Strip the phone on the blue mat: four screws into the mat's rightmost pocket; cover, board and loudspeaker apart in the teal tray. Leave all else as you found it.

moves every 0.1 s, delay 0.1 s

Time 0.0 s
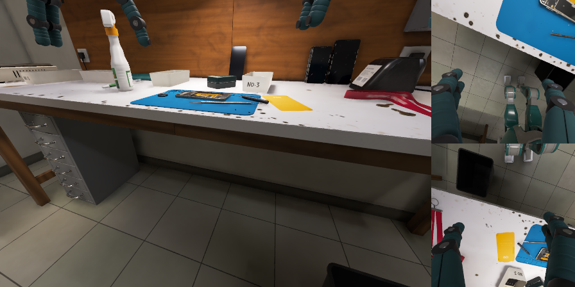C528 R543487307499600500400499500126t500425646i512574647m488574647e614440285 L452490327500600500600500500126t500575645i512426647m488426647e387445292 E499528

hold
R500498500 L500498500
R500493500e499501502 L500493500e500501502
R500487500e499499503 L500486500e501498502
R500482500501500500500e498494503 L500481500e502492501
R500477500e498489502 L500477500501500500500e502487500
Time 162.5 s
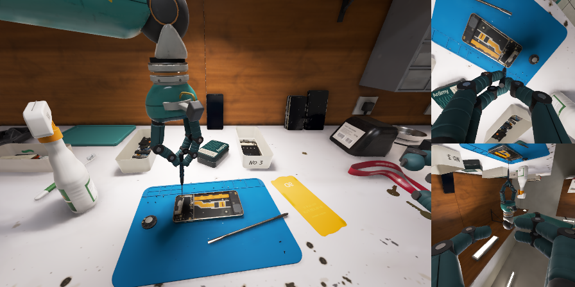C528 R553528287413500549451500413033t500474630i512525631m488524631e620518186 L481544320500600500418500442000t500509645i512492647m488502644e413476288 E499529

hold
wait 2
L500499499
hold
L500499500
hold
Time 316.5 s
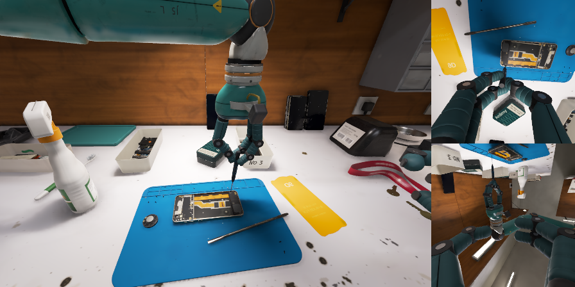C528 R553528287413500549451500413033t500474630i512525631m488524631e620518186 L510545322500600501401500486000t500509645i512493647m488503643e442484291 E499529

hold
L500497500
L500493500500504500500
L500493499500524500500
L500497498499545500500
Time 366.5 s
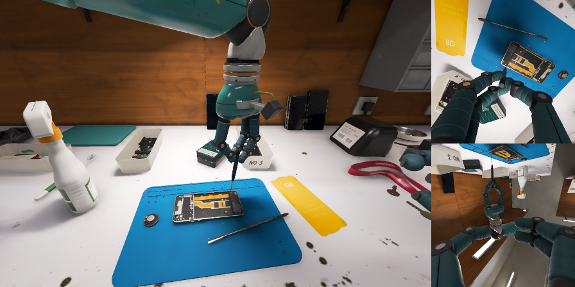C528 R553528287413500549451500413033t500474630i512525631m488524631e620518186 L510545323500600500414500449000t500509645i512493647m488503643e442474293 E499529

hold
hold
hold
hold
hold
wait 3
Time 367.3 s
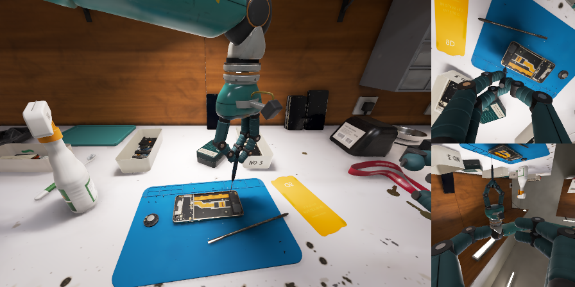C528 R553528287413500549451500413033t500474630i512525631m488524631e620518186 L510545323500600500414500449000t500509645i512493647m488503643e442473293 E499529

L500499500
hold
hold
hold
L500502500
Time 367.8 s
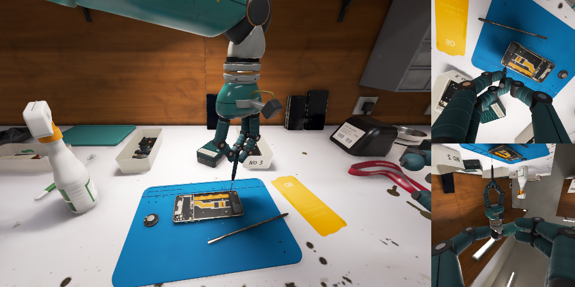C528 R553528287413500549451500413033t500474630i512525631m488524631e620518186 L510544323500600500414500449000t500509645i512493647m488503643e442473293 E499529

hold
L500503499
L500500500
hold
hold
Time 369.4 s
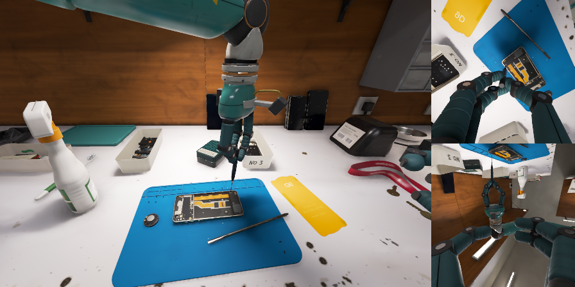C528 R553528287413500549451500413033t500474630i512525631m488524631e620518186 L509545324500600500448500414000t500509645i512493647m488503643e442474293 E499529

L498501500500470500500
L498501500500470500500
L498502500500470500500
L497501500500470500500
L497501499500470500500
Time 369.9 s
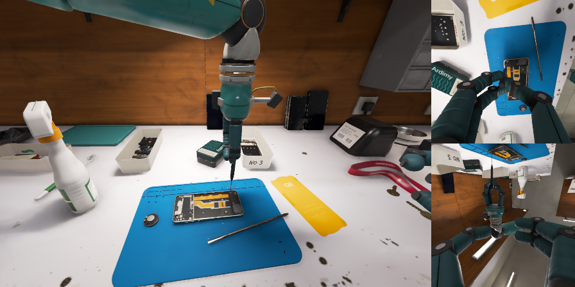C528 R553528287413500549451500413033t500474630i512525631m488524631e620518186 L508545324500600500502500400000t500509645i512493647m488503643e441474293 E499529

L498501499500470500500
L498501499500470500500
L498502498500470500500
L498502498500470500500
L499501498500470500500
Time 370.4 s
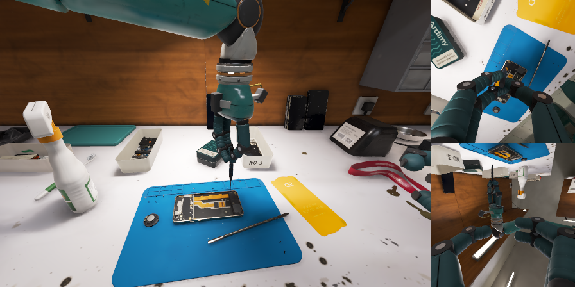C528 R553528287413500549451500413033t500474630i512525631m488524631e620518186 L507545323500600500555500417000t500509645i512493647m488503643e439475293 E499529

L499501498500470500500
L499502498500470500500
L499501498500470500500
L499501497500470500500
L500502497500470500500
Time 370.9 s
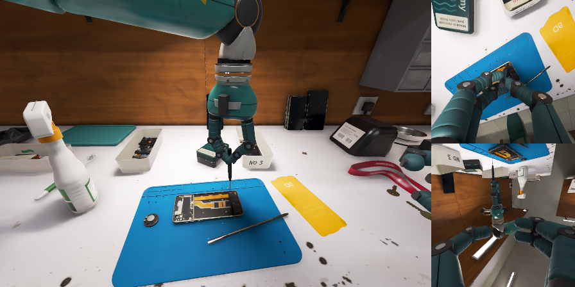C528 R553528287413500549451500413033t500474630i512525631m488524631e620518186 L506545322500600500591500459000t500509645i512493647m488503643e438475293 E499529

L500501498500470500500
L500501497500470500500
L500502497500470500500
L501502498500470500500
L501501498500474500500
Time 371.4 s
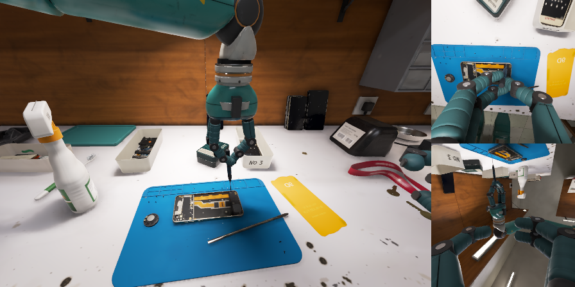C528 R553528287413500549451500413033t500474630i512525631m488524631e620518186 L506545321500600500599500515000t500509645i512493647m488503643e437476292 E499529

L501501499500486500500
hold
hold
hold
L500501500500499500500
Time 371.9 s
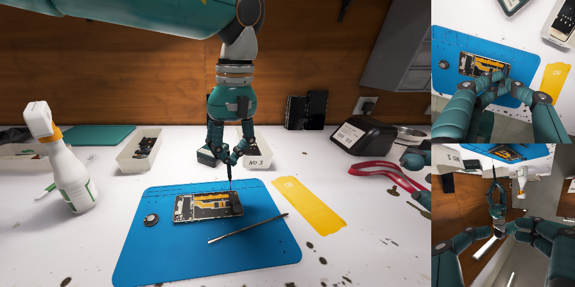C528 R553528287413500549451500413033t500474630i512525631m488524631e620518186 L507545321500600501594500533000t500509645i512493647m488503643e437476292 E499529

L501501499500489500500t500489495i500518491
L501501499500478499500
L501501498500472499500
L502502498500470500500
L502501499499470500500
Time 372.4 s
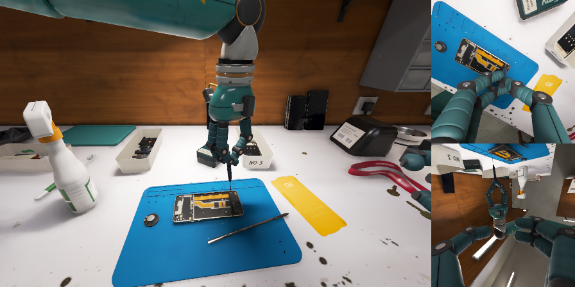C528 R553528287413500549451500413033t500474630i512525631m488524631e620518186 L507545320501600501578499562000t500509645i512493647m488503643e437476292 E499529

L502501500499470500500
L502502499500470500500
L503502499500470500500
L502501499500470499500
L502501500500470499500
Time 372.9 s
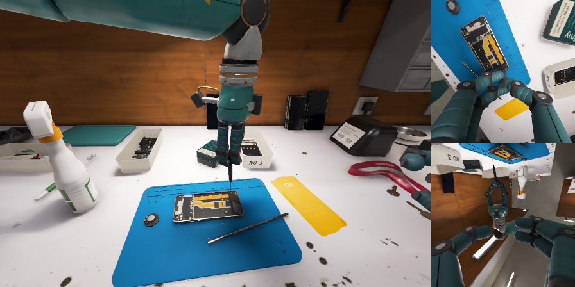C528 R553528287413500549451500413033t500474630i512525631m488524631e620518186 L508545320500600500533500594000t500509645i512493647m488503643e438477292 E499529

L502501501500470500500
L502501501500470500500
L503501500501470500500
L502501501500470500500
L502501501500470500500
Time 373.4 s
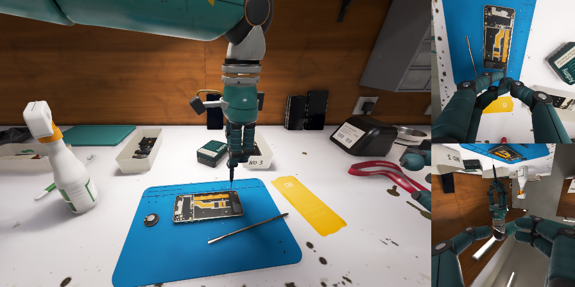C528 R553528287413500549451500413033t500474630i512525631m488524631e620518186 L509545320500600501477499597000t500509645i512493647m488503643e439478292 E499529

L501502501500470499500
L501502502500470499500
L502501502500470500500
L502501502500470500500
L502501502500470500500
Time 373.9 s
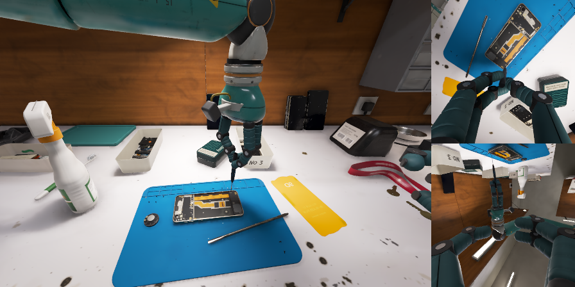C528 R553528287413500549451500413033t500474630i512525631m488524631e620518186 L510545321500600501429500570000t500509645i512493647m488503643e440480292 E499529

L501502502500470500500
L500502502501470500500
L500501502501470500500
L499501502500470499500
L499501503500470499500
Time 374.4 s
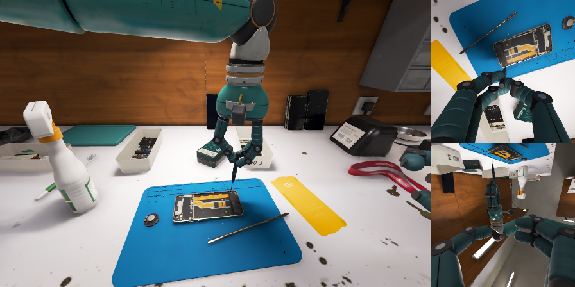C528 R553528287413500549451500413033t500474630i512525631m488524631e620518186 L511545321500600501402500521000t500509645i512493647m488503643e442481292 E499529

L500501503500471500500
L500502502500481500500
hold
L500501500500499500500
L500501500
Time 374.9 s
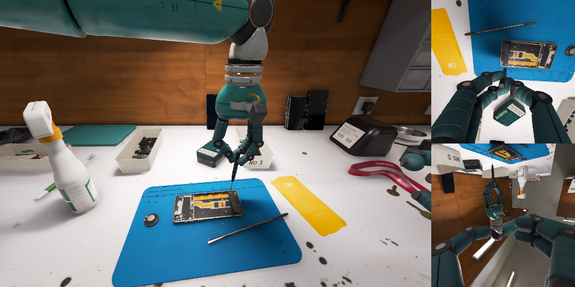C528 R553528287413500549451500413033t500474630i512525631m488524631e620518186 L510545322500600501401500487000t500509645i512493647m488503643e442482291 E499529

hold
hold
L500498500
L500493500500502500500
L500493499500519500500
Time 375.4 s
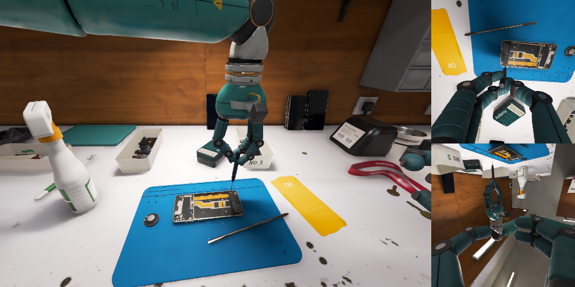C528 R553528287413500549451500413033t500474630i512525631m488524631e620518186 L510544322500600501401500487000t500509645i512493647m488503643e442482291 E499529

L500496497500541500500
L500500496500553500500
L499500496500556500500
L498500497499557500500
L497500498499557500500
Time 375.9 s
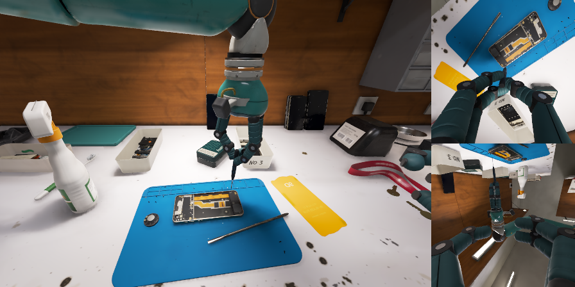C528 R553528287413500549451500413033t500474630i512525631m488524631e620518186 L510543321501600501423500564000t500509645i512493647m488503643e440479292 E499529

L497500497500556500500
L497500498500556500500
L496500499500556500500
L496500500500556500500
L497500500500556501500
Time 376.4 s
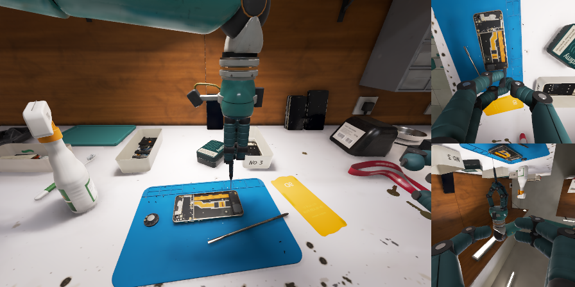C528 R553528287413500549451500413033t500474630i512525631m488524631e620518186 L508543320501600500517500599000t500509645i512493647m488503643e438477292 E499529

L497500500500556501500
L496500501500557500500
L496500503500557500500
L497500504500556500500
L498500504500556500500
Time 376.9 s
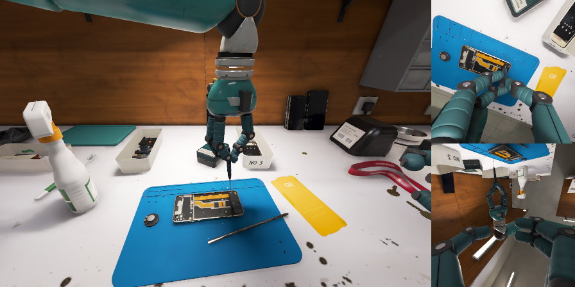C528 R553528287413500549451500413033t500474630i512525631m488524631e620518186 L506543320500600500594500534000t500509645i512493647m488503643e437475292 E499529

L499500504500556500500
L500500504500556500500
L501500504500556500500
L501500504500557500500
L503500503500557501500
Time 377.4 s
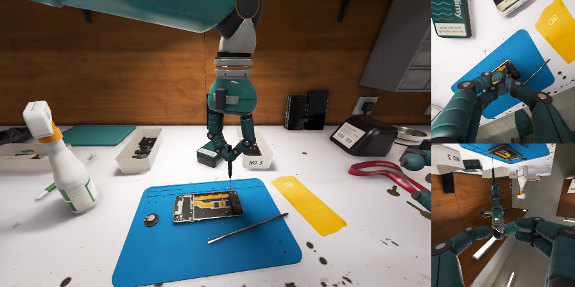C528 R553528287413500549451500413033t500474630i512525631m488524631e620518186 L506543323500600500576500435000t500509645i512493647m488503643e438474293 E499529

L503500502500556500500
L504500502500556500500
L503500502500556500500
L504500500500557500500
L504500500500557500500
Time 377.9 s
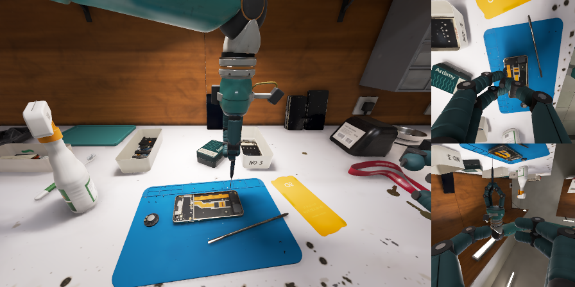C528 R553528287413500549451500413033t500474630i512525631m488524631e620518186 L508543324500600500482500402000t500509645i512493647m488503643e440473293 E499529

L504500499500556500500
L503500498500554500500
L502500498500537500500
L502501499500516501500
hold
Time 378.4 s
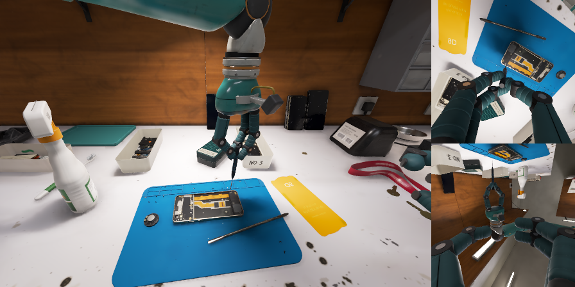C528 R553528287413500549451500413033t500474630i512525631m488524631e620518186 L510543323500600500414500450000t500509645i512493647m488503643e441472293 E499529

hold
hold
hold
L500502500
L501503500
L501503500
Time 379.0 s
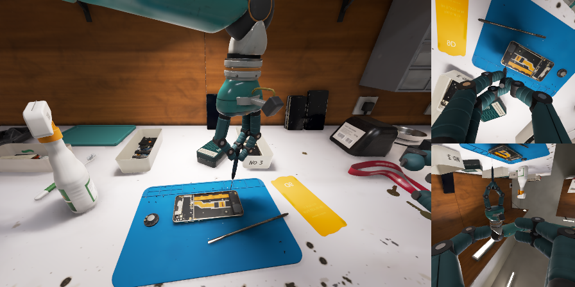C528 R553528287413500549451500413033t500474630i512525631m488524631e620518186 L510543323500600501413500451000t500509645i512493647m488503643e442473293 E499529

L500502500
L499503500
hold
L500502500
L500502500
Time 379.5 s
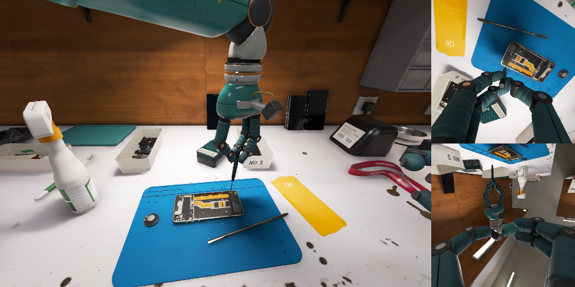C528 R553528287413500549451500413033t500474630i512525631m488524631e620518186 L510545323499600501413500451000t500509645i512493647m488503643e442473293 E499529

L500500500
hold
hold
hold
hold
hold
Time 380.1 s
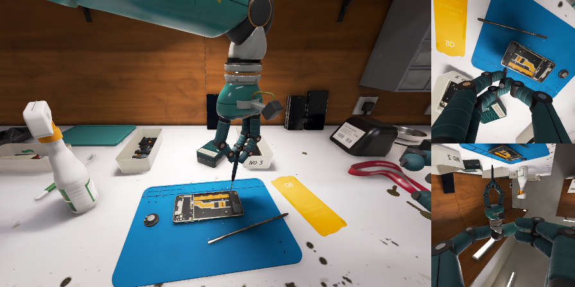C528 R553528287413500549451500413033t500474630i512525631m488524631e620518186 L510545323500600500413500451000t500509645i512493647m488503643e442473293 E499529

hold
L500499500
hold
L501499500
L501500500
L500502500
hold
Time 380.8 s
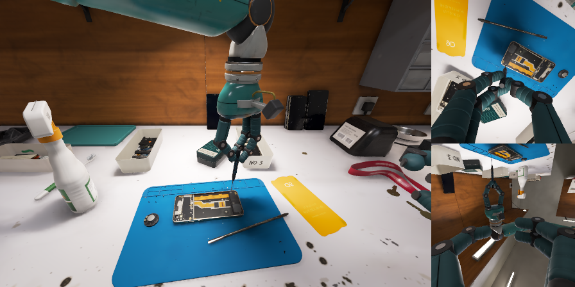C528 R553528287413500549451500413033t500474630i512525631m488524631e620518186 L510544323500600500413500451000t500509645i512493647m488503643e443473293 E499529

L500502500
L500500500
hold
hold
hold
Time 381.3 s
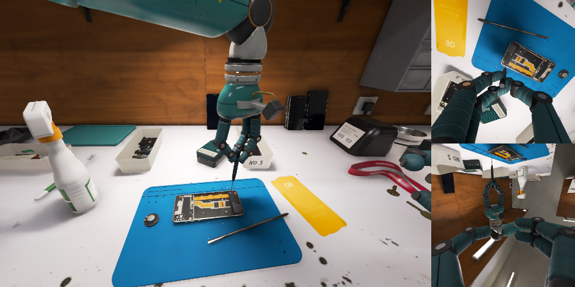C528 R553528287413500549451500413033t500474630i512525631m488524631e620518186 L510545323500600500413500451000t500509645i512493647m488503643e443473293 E499529

hold
hold
L500497500
L500493500
hold
hold
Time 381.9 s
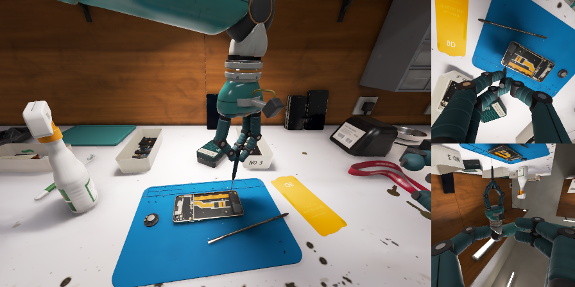C528 R553528287413500549451500413033t500474630i512525631m488524631e620518186 L510543323500600501413500451000t500509645i512493647m488503643e442472293 E499529

L500500500
hold
L500500500
L500502500
L500504500
L500504500
L500503500
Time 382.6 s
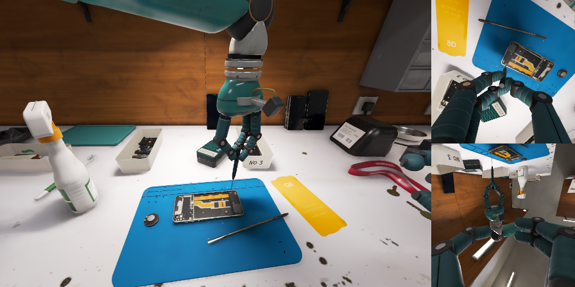C528 R553528287413500549451500413033t500474630i512525631m488524631e620518186 L510544323500600500413500451000t500509645i512493647m488503643e442473293 E499529

L500502500
L500502500
L500502500
L500502500
L500500500
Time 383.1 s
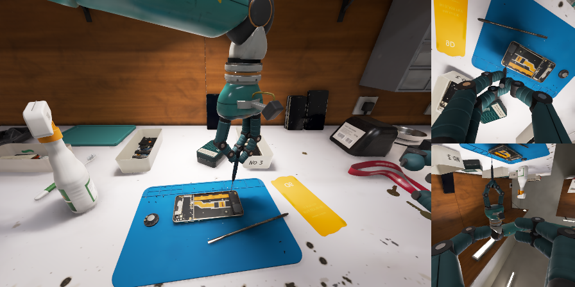C528 R553528287413500549451500413033t500474630i512525631m488524631e620518186 L510545323500600501413500451000t500509645i512493647m488503643e443473293 E499529

hold
hold
hold
hold
hold
hold
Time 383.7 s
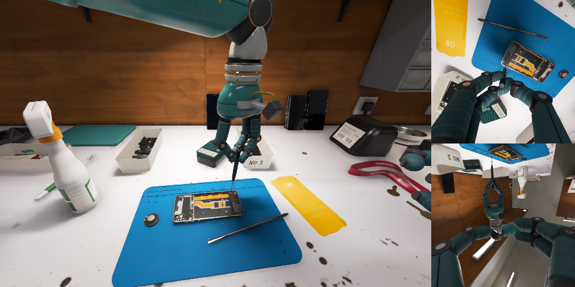C528 R553528287413500549451500413033t500474630i512525631m488524631e620518186 L510545323500600500413500451000t500509645i512493647m488503643e443473293 E499529

hold
hold
L499499500
hold
hold
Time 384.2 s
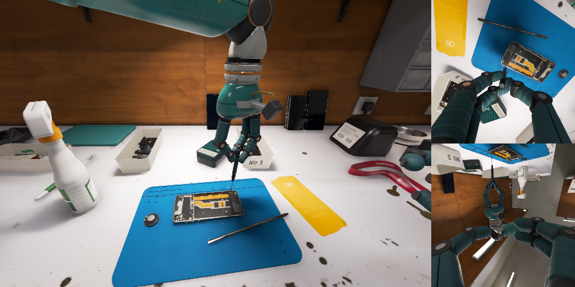C528 R553528287413500549451500413033t500474630i512525631m488524631e620518186 L510544323499600500413500451000t500509645i512493647m488503643e442473293 E499529

L500501500
L500502500
L500503500
hold
L500500500
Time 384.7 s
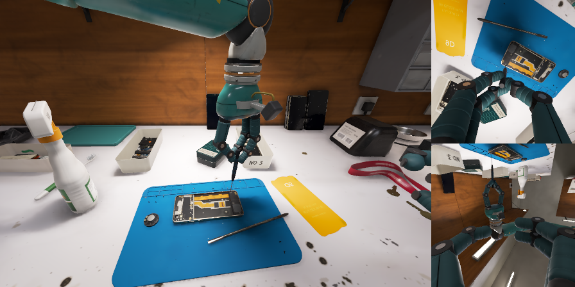C528 R553528287413500549451500413033t500474630i512525631m488524631e620518186 L510545323500600501413500451000t500509645i512493647m488503643e442473293 E499529

hold
L500500500
hold
hold
hold
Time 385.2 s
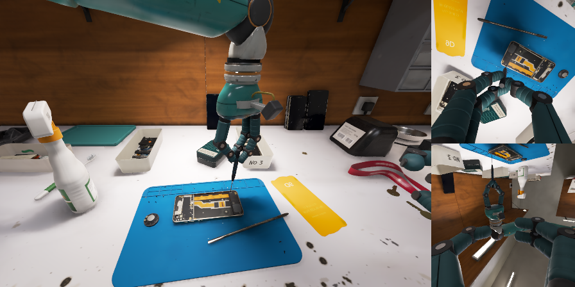C528 R553528287413500549451500413033t500474630i512525631m488524631e620518186 L510545323500600500413500451000t500509645i512493647m488503643e442473293 E499529

hold
hold
hold
hold
hold
hold
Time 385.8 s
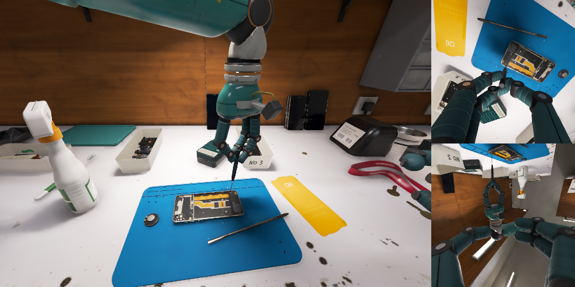C528 R553528287413500549451500413033t500474630i512525631m488524631e620518186 L510545323500600501413500451000t500509645i512493647m488503643e442473293 E499529

L500499500
hold
hold
L500501500
L500502500
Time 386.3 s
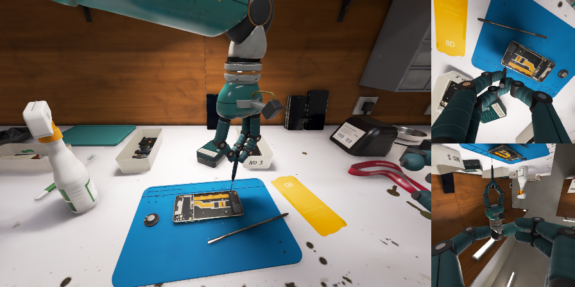C528 R553528287413500549451500413033t500474630i512525631m488524631e620518186 L510544323500600501413500451000t500509645i512493647m488503643e442473293 E499529

L500503500
L500503500
L500500500
hold
hold
